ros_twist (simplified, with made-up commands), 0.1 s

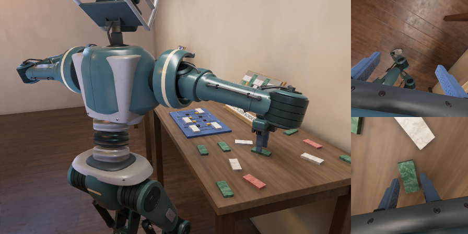R 280 -445 28, 0 0 -100, 98 -20 0, 41. L 293 411 152, 0 0 -100, 86 -50 0, 110. Base. Camera -614 -585 485, 81 47 -36, 49 -87 -3

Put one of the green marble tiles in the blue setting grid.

right_twist: {linear: {x: 0.001, y: 0.000, z: -0.023}, angular: {x: 0.00, y: 0.00, z: 0.00}}
right_gripper: {position: 0.041}
left_twist: {linear: {x: 0.000, y: 0.000, z: 0.000}, angular: {x: 0.00, y: 0.00, z: 0.00}}
left_gripper: {position: 0.110}
cmd_vel: {linear: {x: 0.000, y: 0.000}, angular: {z: 0.00}}
